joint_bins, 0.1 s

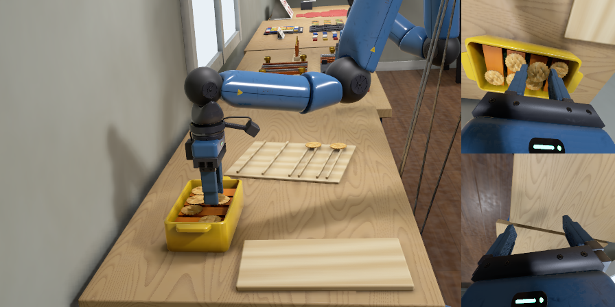R joints 27 -11 132 0 -114 19, 332 -346 160, 11 -6 -99, 72 70 4, 94. L joints 46 17 86 0 -103 -31, 397 549 91, 0 0 -100, -27 96 0, 43. Torso joints 830. Base. Camera -137 1526 568, 42 -84 -33, -90 -42 -7

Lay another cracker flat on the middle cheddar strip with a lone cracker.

128 128 128 128 128 128 255 128 128 128 128 128 128 116 128 128 128 128
